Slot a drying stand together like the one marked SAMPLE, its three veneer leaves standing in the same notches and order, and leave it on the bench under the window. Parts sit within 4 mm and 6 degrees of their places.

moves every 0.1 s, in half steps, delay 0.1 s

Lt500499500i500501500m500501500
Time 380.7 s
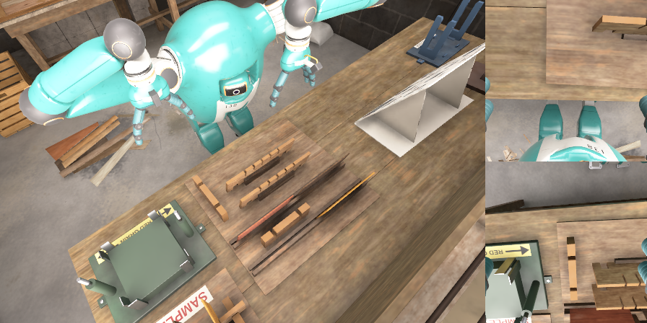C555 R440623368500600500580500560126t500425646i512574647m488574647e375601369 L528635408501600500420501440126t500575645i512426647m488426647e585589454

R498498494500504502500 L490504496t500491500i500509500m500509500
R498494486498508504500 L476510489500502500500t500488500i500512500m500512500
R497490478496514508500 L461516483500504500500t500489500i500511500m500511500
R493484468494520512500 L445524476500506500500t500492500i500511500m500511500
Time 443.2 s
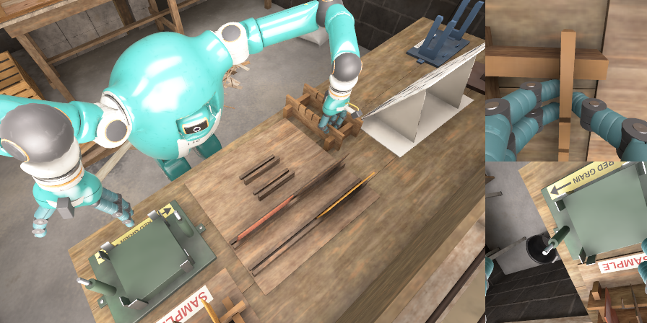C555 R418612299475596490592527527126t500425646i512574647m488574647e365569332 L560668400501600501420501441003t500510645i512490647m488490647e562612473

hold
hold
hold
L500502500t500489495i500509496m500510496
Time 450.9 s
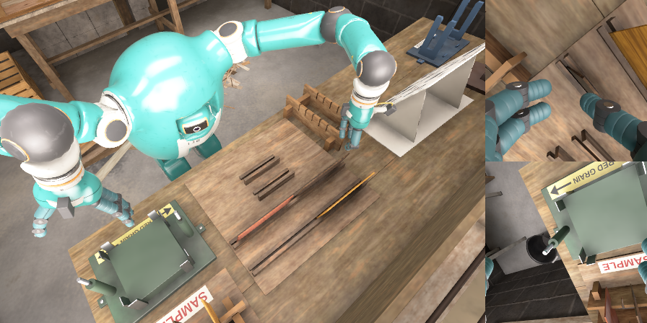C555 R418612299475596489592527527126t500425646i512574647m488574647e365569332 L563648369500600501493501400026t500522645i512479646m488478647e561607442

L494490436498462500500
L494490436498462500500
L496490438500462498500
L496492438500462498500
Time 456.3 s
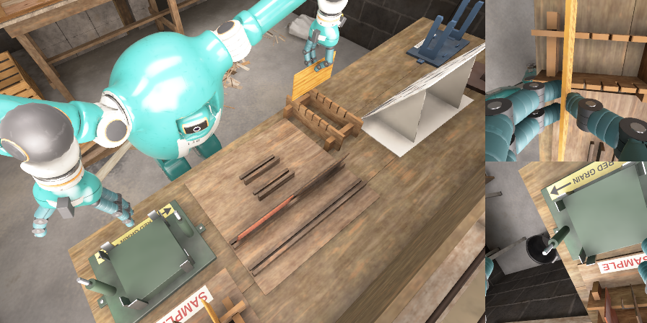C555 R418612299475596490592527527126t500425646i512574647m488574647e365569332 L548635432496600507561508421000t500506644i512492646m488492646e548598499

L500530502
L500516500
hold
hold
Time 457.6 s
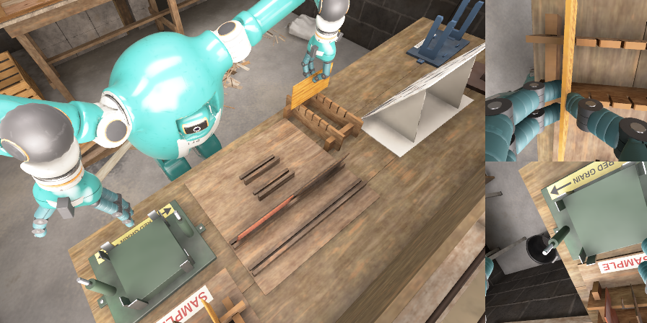C555 R418612299475596490592527527126t500425646i512574647m488574647e365569332 L548644433495599510561511421000t500506644i512492646m488492646e548599500

L500510500
L500510500
L500512500
L500512500
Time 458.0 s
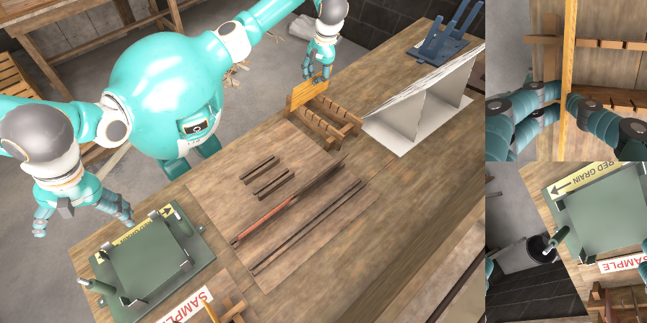C555 R418612299475596490592527527126t500425646i512574647m488574647e365569332 L548646433495599510561511421000t500506644i512492646m488492646e548600500

L500512500
L500512502i500518491m500517491
L500510502
L500510500
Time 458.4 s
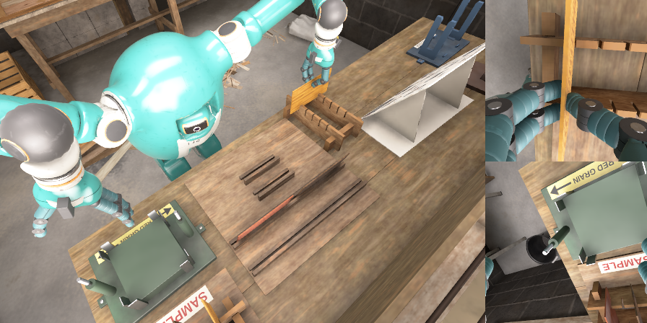C555 R418612299475596490592527527126t500425646i512574647m488574647e365569332 L548648433495599510561511421000t500506644i512492646m488492646e548600501

L500512500
L500512500
L500510500
L500508500
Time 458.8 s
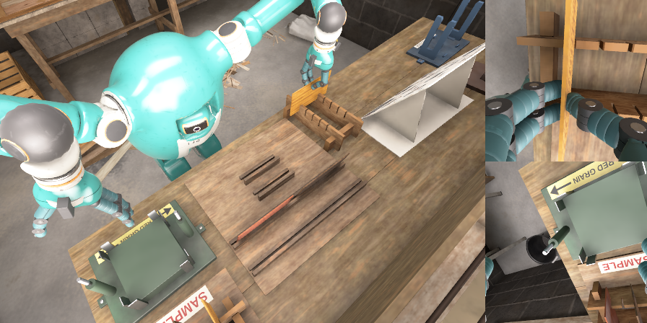C555 R418612299475596490592527527126t500425646i512574647m488574647e365569332 L548651433495599510561511421000t500506644i512492646m488492646e548600501

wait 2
Lt500489495i500512495m500512495
Lt500497499i500503499m500503499
L500500500t500501500i500499500m500499500
L500498500t500502500i500498500m500498500
L500496500t500503500i500497500m500497500
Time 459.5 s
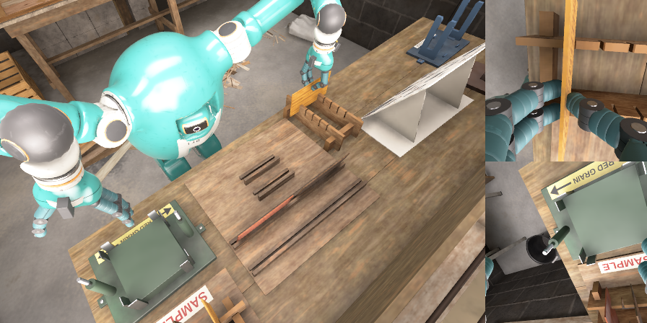C555 R418612299475596490592527527126t500425646i512574647m488574647e365569332 L548651433495599510561511421001t500508645i512490647m488490647e547600501

L500492500t500505500i500495500m500495500
L500482500t500514500i500488500m500488500
L500472498
L500462498t500509501i500492500
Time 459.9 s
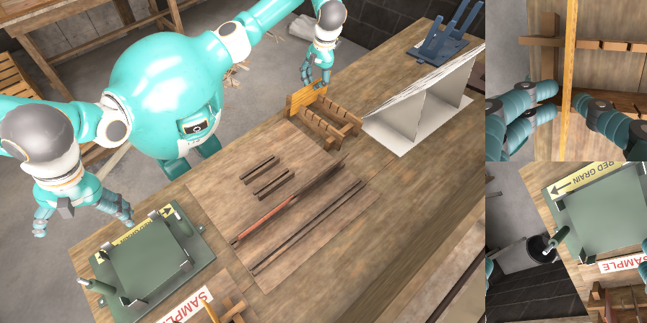C555 R418612299475596490592527527126t500425646i512574647m488574647e365569332 L548648433495599509561510421022t500520645i512481647m488481647e548600501

L500454492t500504501
L499448470498500498500
L498452446t500501500m500499500e526482443
L499468418498500498500
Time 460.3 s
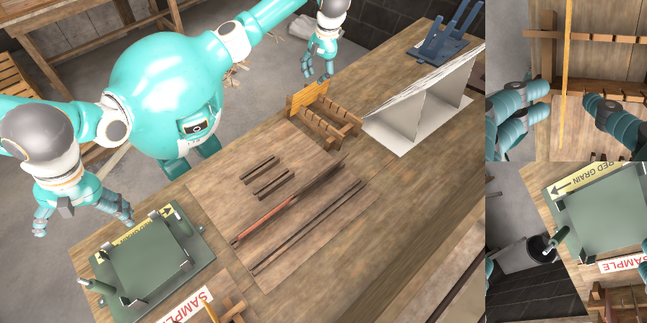C555 R418612299475596489592527527126t500425646i512574647m488574647e365569332 L548638429496600508561509421029t500523646i512477647m488478647e549599497

L499486400496500498500
L497504394
L497512394496502498500
L497514394496502498500
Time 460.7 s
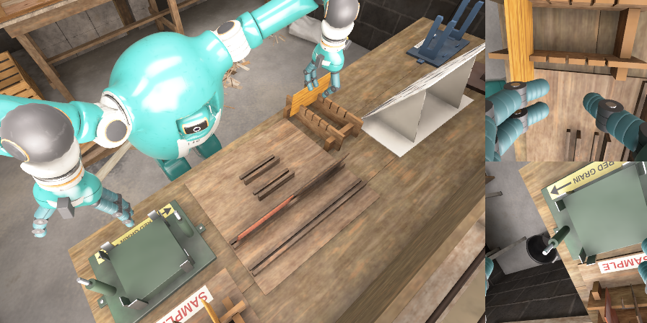C555 R418612299475596489592527527126t500425646i512574647m488574647e365569332 L548637405497600507560507421030t500524645i512477647m488477647e558595472

L497514394496500498500e509494404
L499514394496500498500
L499514394494502498500
L497516396
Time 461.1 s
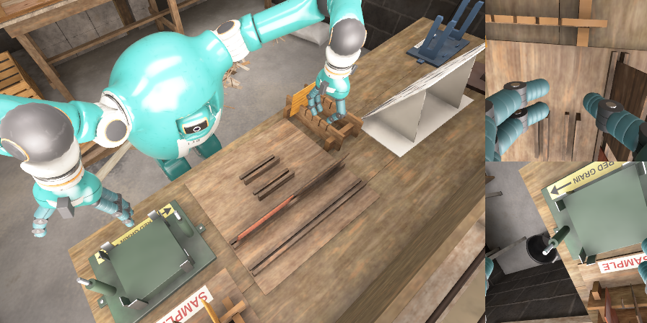C555 R418612299475596489592527527126t500425646i512574647m488574647e365569332 L548639381498600504560504420030t500524645i512477647m488477647e559595451

L497514398496500498500
L497516404496500496500
L499518414496500496500
L500522430496500498500
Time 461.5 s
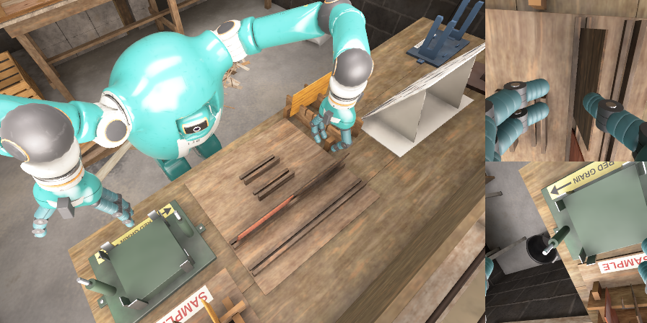C555 R418612299475596489592527527126t500425646i512574647m488574647e365569332 L547642362500600503560502420030t500524645i512477647m488477647e556596436

L500524448
L499526470
L500524490
L500514500498500500500
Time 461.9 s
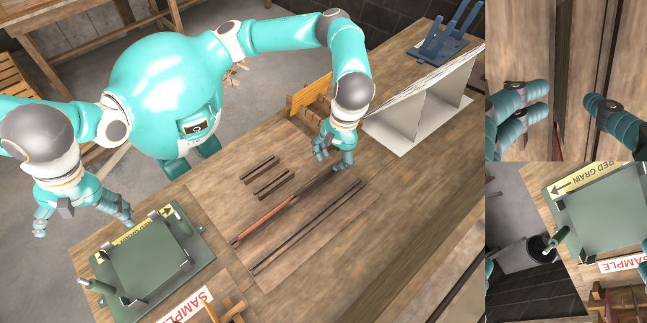C555 R418612299475596490592527527126t500425646i512574647m488574647e365569332 L547648353500600501560501420030t500524645i512477647m488477647e554600425

L500504500
hold
hold
L502522502t500496500i500505500m500504500
L502542502t500495500m500505500
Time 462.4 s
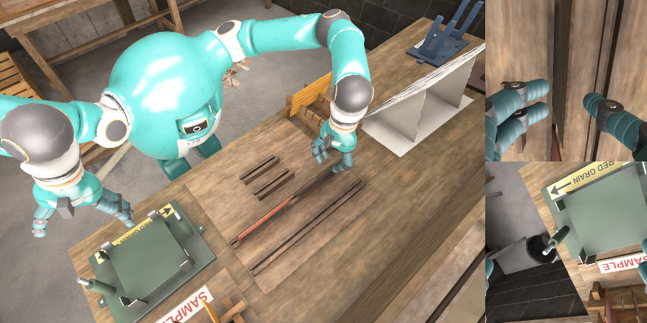C555 R418612299475596490592527527126t500425646i512574647m488574647e365569332 L547649353500600500560500420029t500524645i512477647m488477647e554601426

L502544502500500498500t500495500i500506500m500505500
L500534500t500495500i500506500m500505500
L500526500t500495500i500506500m500505500
L500518500t500495500i500506500m500505500e502502504
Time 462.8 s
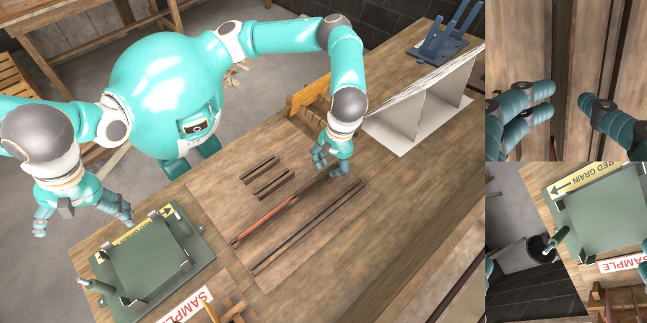C555 R418612299475596490592527527126t500425646i512574647m488574647e365569332 L548658353501600501560500420016t500517645i512484647m488483647e555605426

L500510500t500495500i500506500m500505500
L500506500t500495500i500506500m500505500
Lt500495500i500506500m500505500
Lt500495500i500501499m500505500
